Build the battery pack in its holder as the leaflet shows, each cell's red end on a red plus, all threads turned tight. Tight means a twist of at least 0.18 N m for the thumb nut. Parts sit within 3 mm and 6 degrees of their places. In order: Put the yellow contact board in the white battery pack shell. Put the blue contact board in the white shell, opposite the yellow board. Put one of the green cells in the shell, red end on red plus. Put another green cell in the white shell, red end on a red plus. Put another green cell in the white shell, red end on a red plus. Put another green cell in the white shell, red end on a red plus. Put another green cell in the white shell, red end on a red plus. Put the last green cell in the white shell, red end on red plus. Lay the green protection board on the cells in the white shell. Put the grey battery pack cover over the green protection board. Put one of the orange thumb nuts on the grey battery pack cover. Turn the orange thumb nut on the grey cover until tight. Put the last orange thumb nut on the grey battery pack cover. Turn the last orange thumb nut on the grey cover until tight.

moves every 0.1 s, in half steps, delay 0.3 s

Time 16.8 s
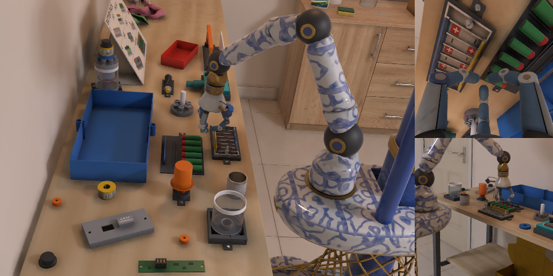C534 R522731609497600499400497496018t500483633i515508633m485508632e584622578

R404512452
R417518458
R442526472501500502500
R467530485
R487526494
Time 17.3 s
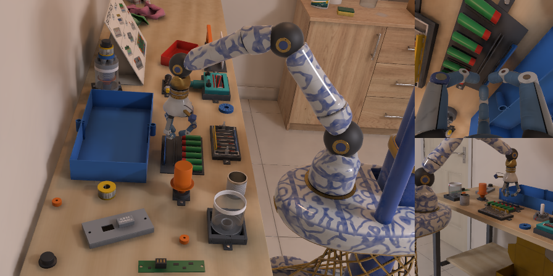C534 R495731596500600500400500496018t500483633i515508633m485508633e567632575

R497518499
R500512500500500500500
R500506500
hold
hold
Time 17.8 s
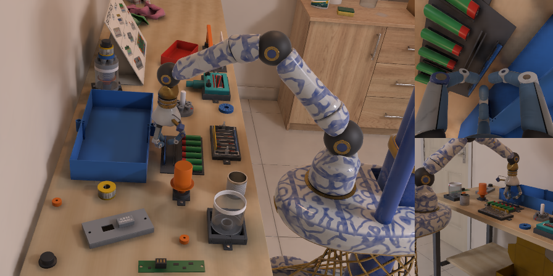C534 R488737593500600500400500496018t500483633i515508633m485508633e559638575

hold
hold
hold
R501508502
R499518503
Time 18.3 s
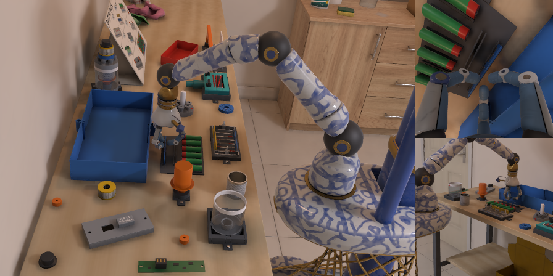C534 R488738593500600501400500496018t500483633i515508633m485508633e559639575

R499524503
R498526504
R499518503
R500510500m500502501
R500506500
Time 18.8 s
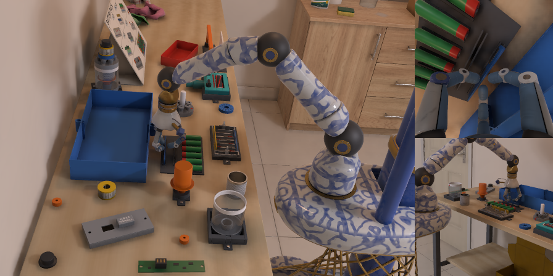C534 R488741593499600501400499496017t500483633i515508633m485507632e558639575

R500502500
Rm500501500
hold
hold
Rt500501500i499499500m501499500
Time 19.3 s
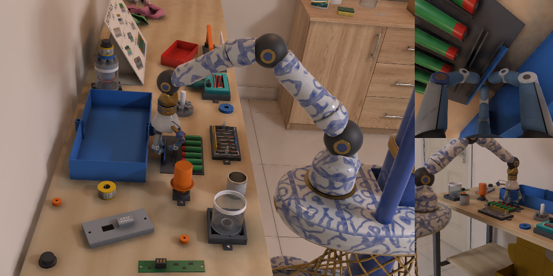C534 R488743593500600501400500496018t500483633i515508633m485509633e557641575

Rt500505500i495497500m504497500
hold
Rt500505500i495497500m505497500
Rt500505500i495497500m505497500
Rt500499500i499500500m505497500
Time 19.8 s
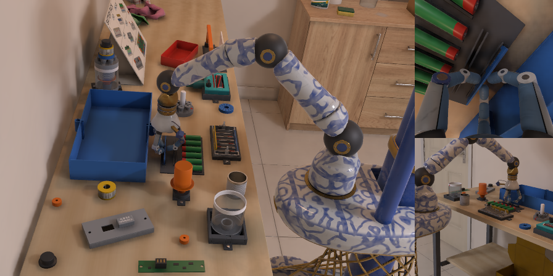C534 R488743593500600500400500496013t500486633i513507633m487508633e557641575

Ri500500499m505497499
Rt500502499i498498498m502498498
Rt500506497i494496496m505497495
Rt500509495i490494493m508495492
Rt500509494i489493492m510493491
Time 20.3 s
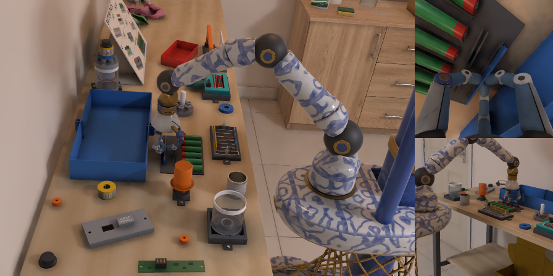C534 R488743593500600500400500496005t500487633i509506633m493505634e557641575

R500498500
R500496500
R500482500
R503466501
R523452507502500506500
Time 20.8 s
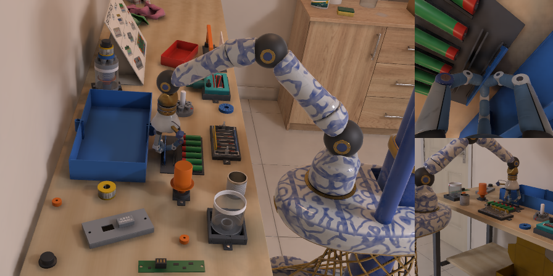C534 R488743593500600500400500496001t500489632i506505632m494505632e557641575

R551444517502500515500
R585450529507500522500
R608466536512500526500
R618482541
R619492543503500498500
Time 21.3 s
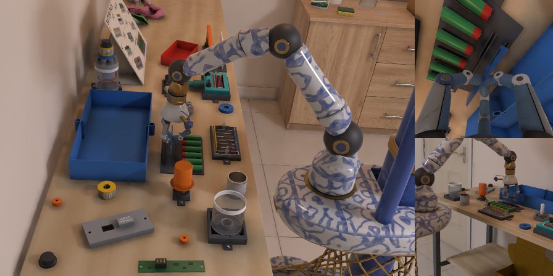C534 R495733596492600502400492496001t500489632i506505632m494505632e565632575

R618502544497500483500
R618506544492500476500
R609512542490500476500
R596518536490500480500
R574524527493500488500
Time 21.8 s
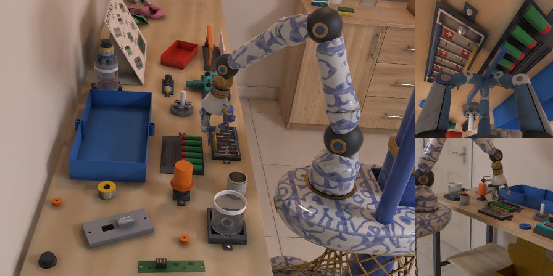C534 R527729606488599505401488495001t500489632i506505632m494505632e590618572

R552526519
R528524511498500497500
R512520504
R503514501
R500508500
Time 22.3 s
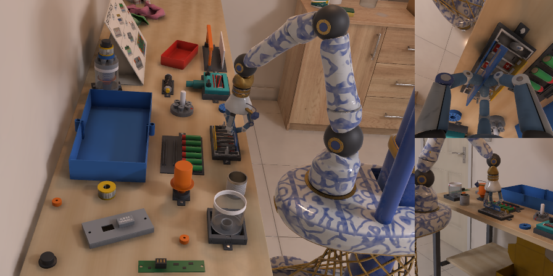C534 R547735613499600499400498496001t500489632i506505632m494505632e595617576

hold
hold
hold
R500502500499500503500
R499504498500500504500
R501506497499500503500
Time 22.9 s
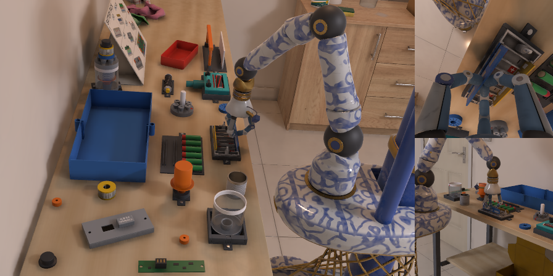C534 R548737613499600498400499496001t500489632i506505632m494505632e593618577

R501510497
R500512500
R500512500
R500510500
R500510500
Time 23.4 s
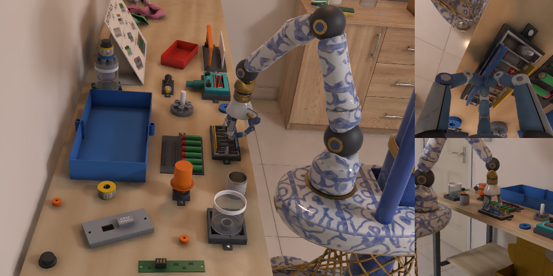C534 R548739613498600498400497496001t500489632i506505632m494505632e593618578

R500512500
R500512500
R500510500
R500498500
Rm509493492
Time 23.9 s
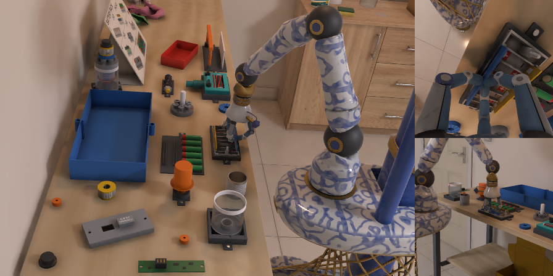C534 R548743613498600498400497496001t500489632i506505632m494505632e591619579

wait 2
R500500500
hold
Rt500506497i494495495m506495495
R500498500t500502499i498498499m502498499
Rt500499500i501500500m499500500
R500496500t500498500i501501500m499501500
R500494500t500498499i502501499m498501499
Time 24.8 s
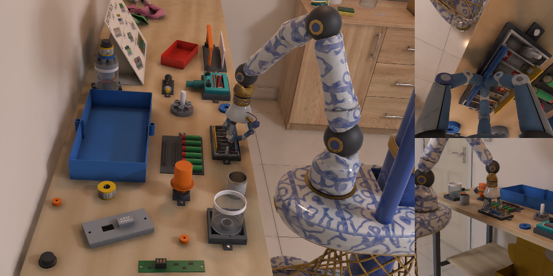C534 R548743613498600498400497496001t500490632i506505632m494505632e591619579

R500492500t500498499i502501499m498501499
R500488500t500494500i506503500m493503500
R498476497500506500500t500489501i511505501m489506501
R491464489500514500500t500491501i511505501m489505501
R473462468501534497500t500495500
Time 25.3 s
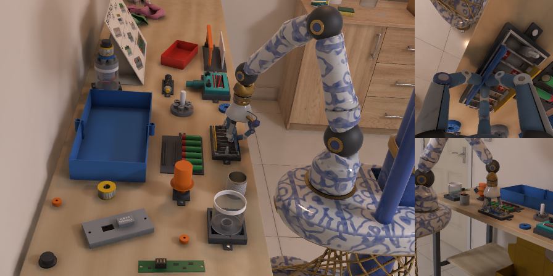C534 R548741613497600498400497496006t500487632i508506632m492506632e592619579

R453466447501554497500
R440476431501572497500
R437486426499582498500
R437494426499586498500
R435498427497588499500
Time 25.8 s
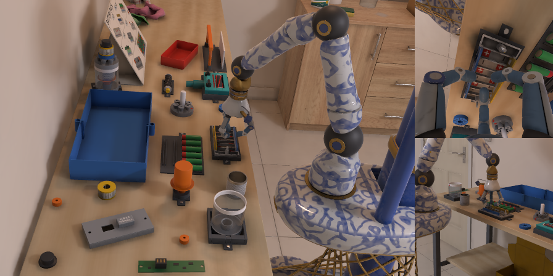C534 R542733607498600499402498520030t500477632i519512632m480512633e594617573

R435502427497588502500
R437506426497586502500
R439512430497578499500
R446518437497566499500
R461526456498548501500
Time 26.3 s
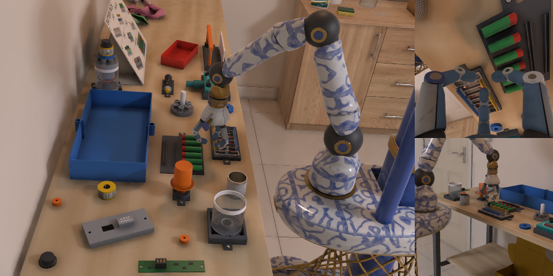C534 R525732588499600500444499583030t500477632i520512632m480512633e585619565

R476528473498530501500
R487522487500516500500
R498516497500506500500
R502508499
R501504502
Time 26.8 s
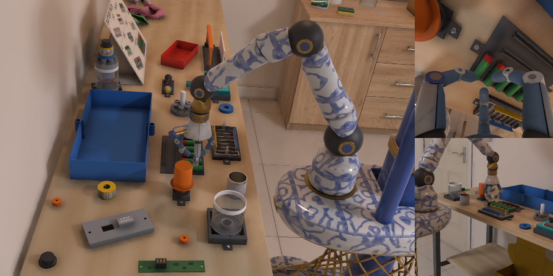C534 R513737574500600500493500600030t500477632i520512632m480512633e575624559

R500502500
hold
R500500500
hold
R500502500
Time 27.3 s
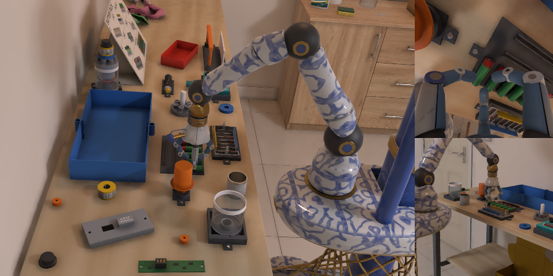C534 R512739574500600500496500600030t500477632i520512632m480512633e573625559

R498510501
R497516499
R497520499
R500518500
R501514502
R500510500
hold
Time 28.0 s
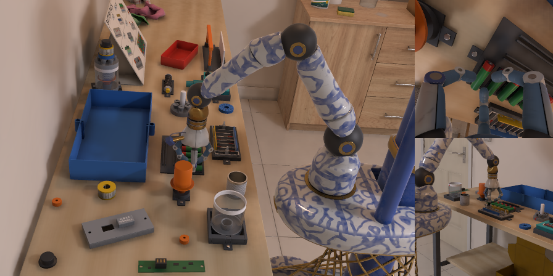C534 R512742574500600500496500600030t500477632i520512632m480512633e571626559

hold
Rt500502500m501500500
Rt500506500i496497500m505498500
hold
hold
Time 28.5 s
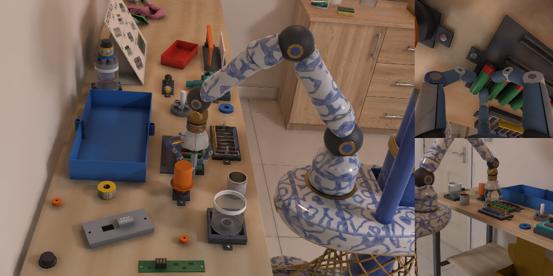C534 R512745574500600500496500600030t500477632i520512632m480511633e570627559

Rt500500499i499499499m502499498
Rt500502498i497497497m504497497
hold
R500500500t500504498i496497497m504497497
R500496500i497497498m503497498
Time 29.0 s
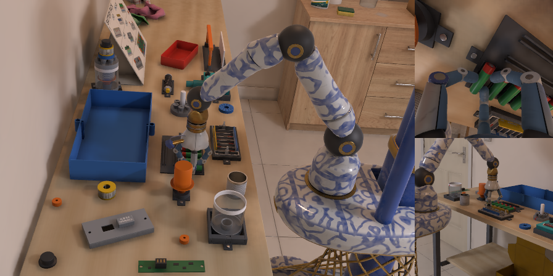C534 R512745574500600500496500600024t500480633i517511633m483510633e570627559

R500484500
R501468502i499497499
R509450514501500502500
R518436536503500508500
R534440566502500511500
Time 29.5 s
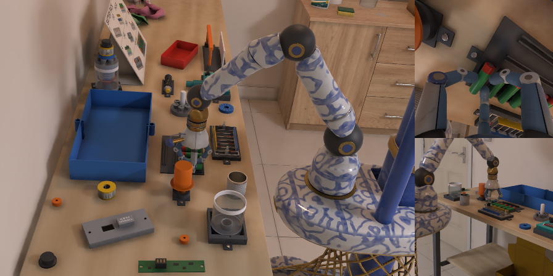C534 R512742574499600500496500600021t500480633i515510631m485510631e571626559

R547456593504500510500
R552474609504500507500
R554488612503500501500
R555498614502500496500
R555504614501500494500
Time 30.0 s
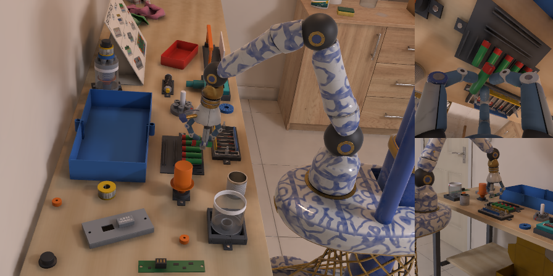C534 R520729589492600502496498600021t500480633i515510631m485510631e584619562

R550510606500500493500
R545516594499502491500
R534522573497502492500
R525526551497500495500
R514524529500500496500
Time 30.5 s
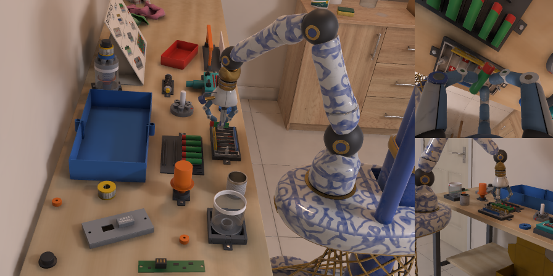C534 R535730618496600502496498600021t500480633i515510631m485510631e587619572

R506520513501500497500
R502512503
R500506500
R499502498
hold
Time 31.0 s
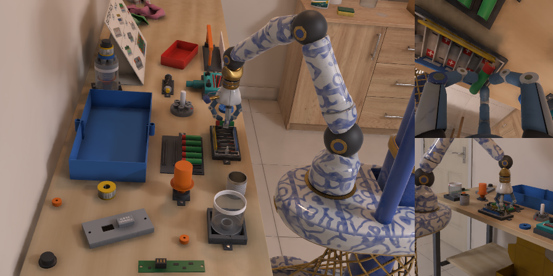C534 R540736628500600500496500600021t500480633i515510631m485510631e582623579

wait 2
R500500500
R499500498501500497500
R499504498
R499508498
R500510500
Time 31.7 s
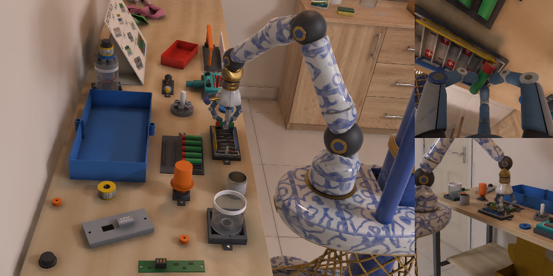C534 R540736628500600500496500600021t500480633i515510631m485510631e581623579

R501512502
R501512502
R500510500
R500510500
R500512500
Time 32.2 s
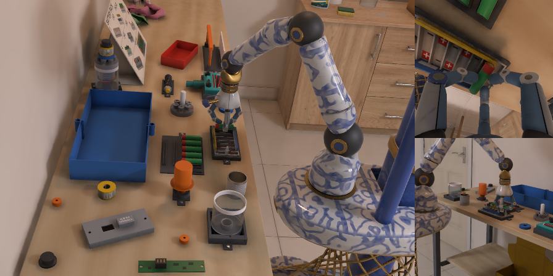C534 R539739628501600500496500600021t500480633i515510631m485510631e580624580

R500512500
R500510500
R502508499
R502506499
hold
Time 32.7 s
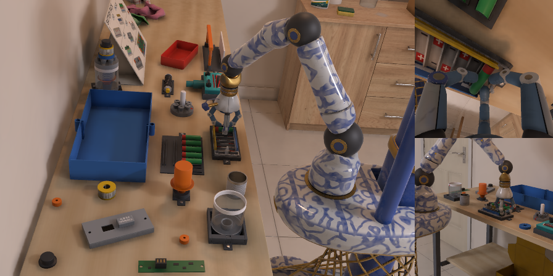C534 R539742628501600500496500600021t500480633i515510631m485510631e578626581

hold
Ri498497499m502497499
R500498500t500503498i499498499m501498499
R500496500t500500499i502500500m498499500
R500492500t500497500i505501501m495501501
R500490500i506502501m494502501
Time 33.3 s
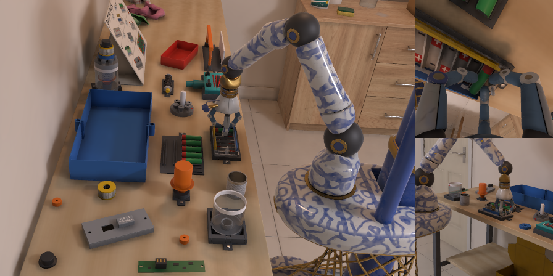C534 R540743628501600500496500600021t500480633i515510631m485510631e578626581

R500488500t500497500m495502501
R499482498
R496472493t500499500m499500500
R489464483
R475466457501500502500
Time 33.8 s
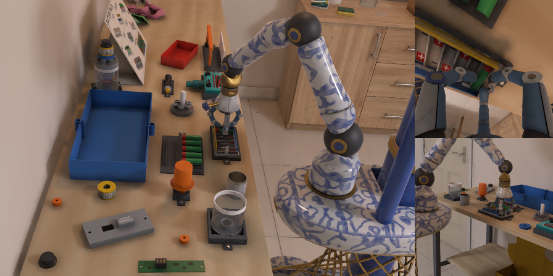C534 R540741628501600500496500600029t500477633i520512632m480511632e579625580

R458470430500498504500
R446480407
R438488395498500501500
R435496390
R436502391
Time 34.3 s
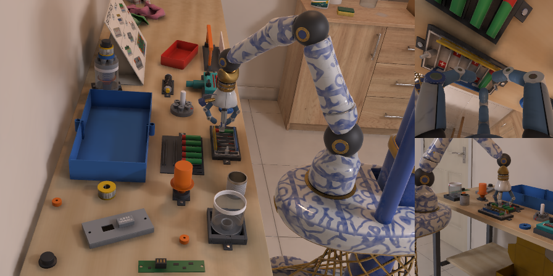C534 R534733619499600501496499600031t500476633i521512632m479512633e582622574

R442510400497500499500
R449518416e470514483
R464526440497500499500
R478528462
R490524480
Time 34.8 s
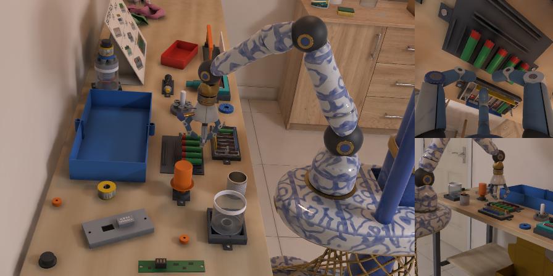C534 R517733591499600501496499600031t500476633i521512632m479511633e578622564

R497518495
R500510500
R500506500
R500502500
hold
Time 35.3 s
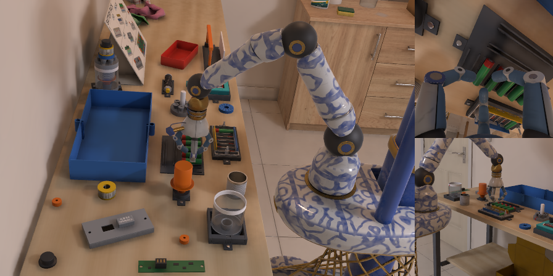C534 R511739582500600500496500600031t500476633i521512632m479511633e572626562

hold
R500508500
R500518500502500499500
R500520500
R500518500
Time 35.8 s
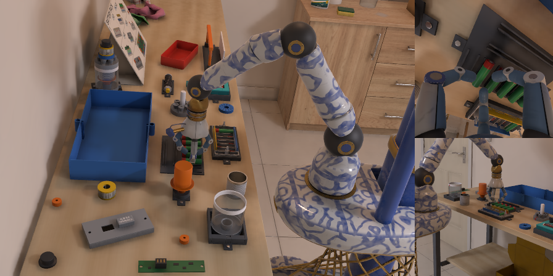C534 R511740582499600500496500600031t500476633i521512632m479511633e572626562

R501514502
R500510500
R500504500
R500502500
hold
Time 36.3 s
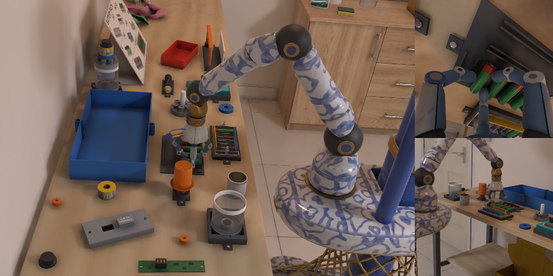C534 R511744582500600500496500600031t500476633i521512632m479511633e569628562

Rm501501500
Rt500503500i498499500m503500500
Rt500505500i496498500m504498500
Rt500505500m504498500
Rt500504500i496498500m504498500
Rt500500499i499499499m502499499
Rt500501498i497498498m504497497
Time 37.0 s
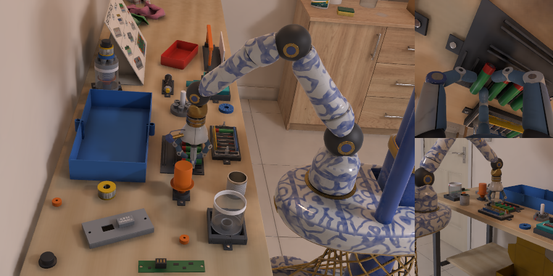C534 R511745582500600501496499600028t500479633i519511632m481511632e569628562

hold
R500500500t500503498i497497498m505497497
R500494500
R500480500500498500500m503497499
R500466500500490500500m501497499
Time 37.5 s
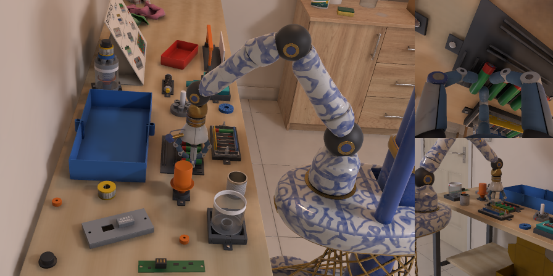C534 R511745582500600501496499600023t500480632i516510632m483510632e569628562

R504458502500466500500t500504498i499497499m500497500
R510458505500440500500
R518464510500422500500
R525470513500412500500
R530478517500408500500
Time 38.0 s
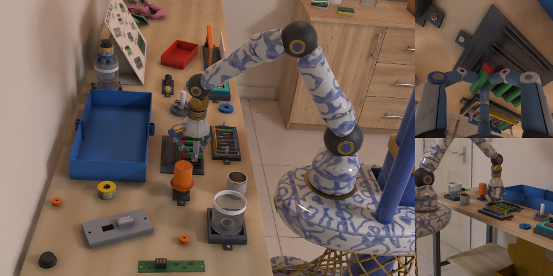C534 R512738582500600501479499598021t500480632i515510631m485510631e572625562

R530484517500408500500
R530490517500406500500
R530492517502406499500i500497500m499497500
R531494516502406499500
R531498516500408500500
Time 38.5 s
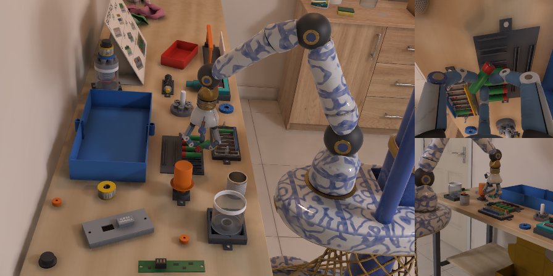C534 R519731586499600500414499551021t500480632i515510631m485510632e581621567

R531498519500406500500
R531500519502406499500
R530500517502408499500
R531502516500408500500
R533502519500408500500
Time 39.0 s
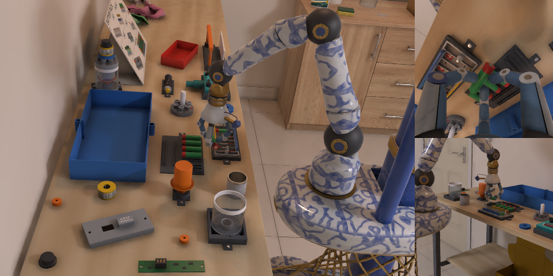C534 R527730591500600500405500468021t500480633i515510632m485509632e588618570

R533504519502408499500
R532508517502414499500
R530510517500426500500
R525512513500444500500
R517514508502458499500
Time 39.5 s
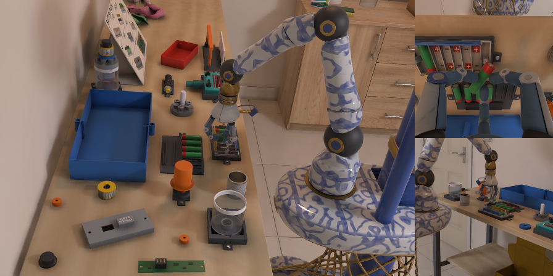C534 R536731595500600500462500408021t500480633i515510632m485509632e594617573

R508514505502474499500
R502510503500486500500
R500506500
R500504500
hold
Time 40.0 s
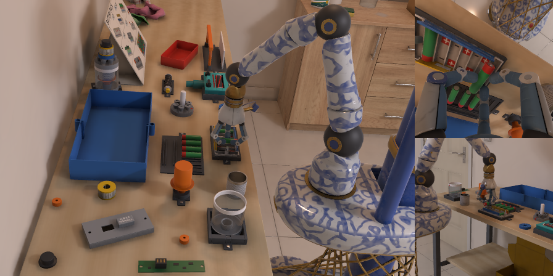C534 R541735598501600500502500400021t500480633i515510632m485509632e595617575

R500500500
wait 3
R500500500499498503500
R498502501500496504500
R501506502
R500510500
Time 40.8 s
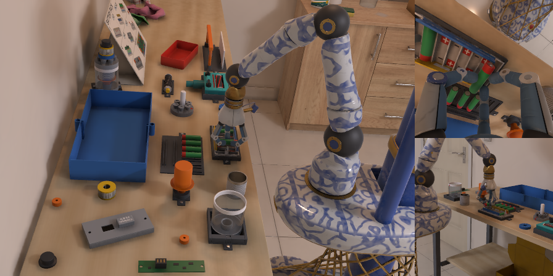C534 R541736598500600500503500400021t500480633i515510632m485509632e595617575

R500510500
R500510500
R500512500
R500512500
R500510500
